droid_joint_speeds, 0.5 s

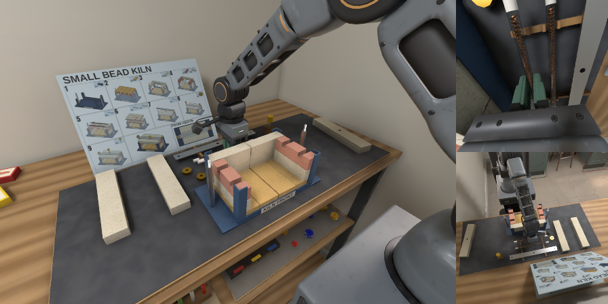R joints -9 40 93 0 48 -81, 556 76 53, 0 0 -100, 100 -1 0, 10. Torso joints 518. Base. Camera 109 361 410, 70 -43 -57, -53 -85 -1

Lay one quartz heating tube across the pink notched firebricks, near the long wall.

[-0.04, -0.69, 0.43, 0.00, 0.27, 0.04, 0.92, 0.000, 0.000, 0.000, 0.000]
